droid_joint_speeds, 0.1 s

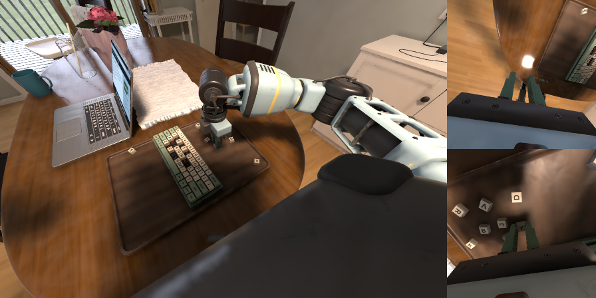R joints 110 39 -78 103 -100 96 -28, 520 -178 25, 0 0 -100, -100 -1 0, 17. L joints 153 57 -88 118 -62 106 -108, 406 263 259, -1 0 -100, 12 -99 0, 25. Torso joints 301. Base. Camera 212 -36 429, 53 -29 -79, -48 -88 0

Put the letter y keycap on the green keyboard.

[0.17, 0.00, 0.10, 0.04, 0.18, 0.18, 0.04, 0.90, 0.00, 0.01, 0.00, 0.01, 0.00, 0.00, 0.00, 0.77, 0.000, 0.000, 0.000, 0.00]
